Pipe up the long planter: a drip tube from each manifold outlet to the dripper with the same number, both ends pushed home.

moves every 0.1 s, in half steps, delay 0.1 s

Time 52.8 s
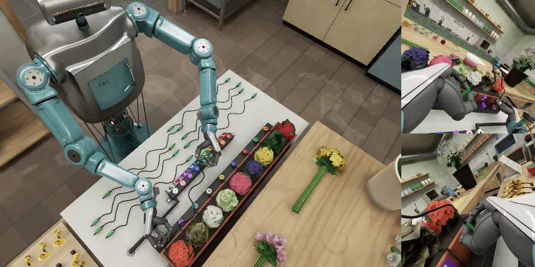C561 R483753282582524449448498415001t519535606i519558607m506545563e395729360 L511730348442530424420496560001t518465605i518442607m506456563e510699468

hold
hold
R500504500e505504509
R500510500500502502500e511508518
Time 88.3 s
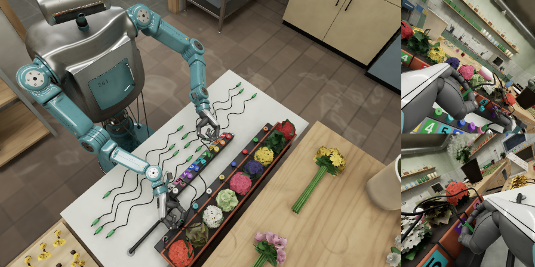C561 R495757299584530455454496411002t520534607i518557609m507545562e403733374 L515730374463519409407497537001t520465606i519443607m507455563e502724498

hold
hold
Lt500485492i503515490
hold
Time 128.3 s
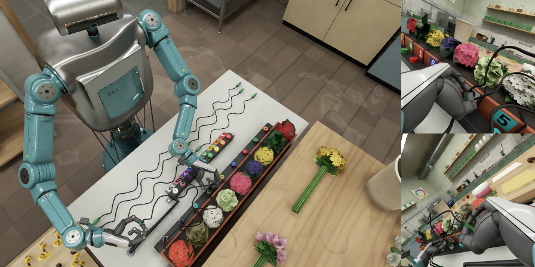C561 R462729294573512567568500427002t518534606i518557608m507545563e364723334 L523754330519549415402500478000t518464607i519445608m506457574e496720436

L496520499t501491495i502510494m500500499
L498528502t502481488i504518486m500500497
L498534502t503474482i506523481
L497540504m500500497
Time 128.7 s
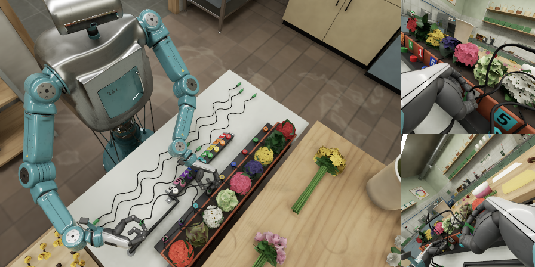C561 R462729294573512567568500427002t518534606i518557608m507545563e365723334 L523755330519548415402501478000t519464606i519447607m507457572e495720435

L495540503504500503500m500500497
L497536506t502477485m500500497
Lm500500497
hold
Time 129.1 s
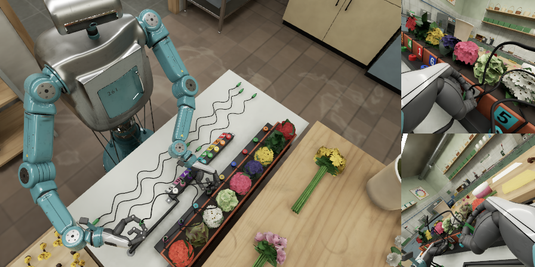C561 R462729294573512567568500427002t518534606i518557608m507545563e365723334 L523756329519548415402501478000t519462604i519447607m507456568e494721435

L499536508m500500497
hold
L499534508
L499522504m500499498
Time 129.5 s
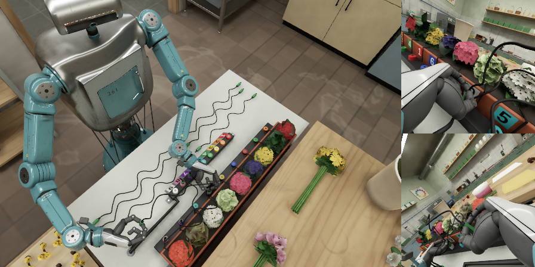C561 R462729294573512567568500427002t518534606i518557608m507545563e365723334 L523756329519548415402501479000t519462604i519447607m507456565e494721435

L500510502
L500500500
L500492500e508492499
Rt499515491 L500492500
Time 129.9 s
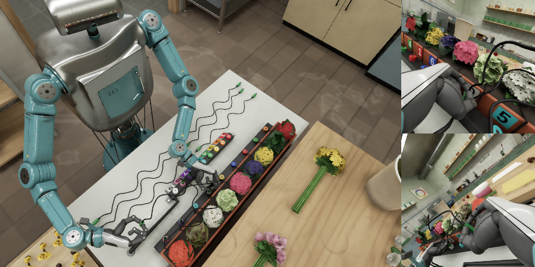C561 R462730294573512567568500427002t518534606i518557608m507545563e364723334 L523756329519550416402500478000t519461605i519448607m507455564e494721435

hold
Lt503477484i506523481m500499499
hold
R504498503 Lm500500499
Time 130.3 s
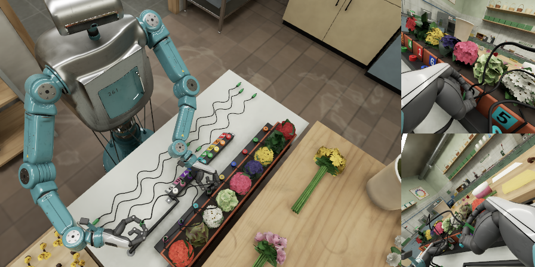C561 R462729294573512567568500427002t518534606i518557608m507545563e364723334 L523756329519550415402500478000t518461605i519448608m507455563e495720435

R519492511500504502500 Lt502484490i504516487m500500502
R537484524498510502500 L500496500t500497498i500500496m500501504
R554480541497514504500 L500498500t500509502i499488499m500501510
R567482553497518506500e489490494 L500496502t499511503i498487500m500501505
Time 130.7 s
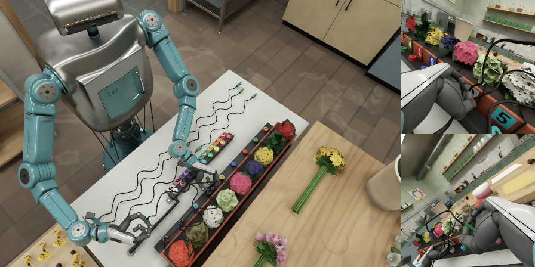C561 R468727297576513564564500424002t518534606i518557608m507545563e364723334 L523756329519549415402500478000t518462605i519446608m507455566e495720435

R564490560497518506500e486480488 L499488506t500512503i498487501
R553498563497518506500e487470480 L498478510t500505500i499493501m500500502
R542504557497518504500e492456472 L498472510t500501499m500500504
R527504547e496454471 L499472508i500501500
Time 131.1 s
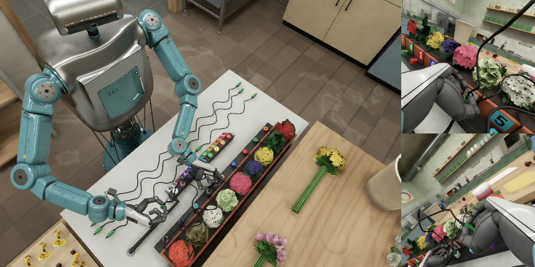C561 R481726309583519553554501416002t518534606i518557608m507545563e361720332 L522751330519550415402500478013t518473607i517432608m507456571e497719436

R518504543498504500500e504502501 L499474508i500502500
R513510534500504502500e509556534 L496474510
R512512528500508502500e512574550 L496472510
R510510528500508502500e515564549 L499472508
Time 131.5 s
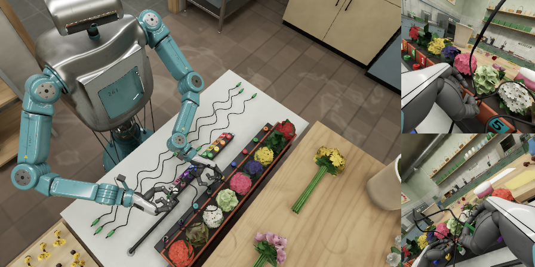C561 R485727318585519549550500413002t518534606i518557608m507545563e362720332 L522745332519550415402500478012t517472607i517434608m507456574e500718438

R512516542498510502500e519570562 L499462518500502500500
R516532567498514502500 L500446540500506500500
R515548573497514504500 L504446565500512500500
R510562554497512504500 L509466586500518500500e562494597
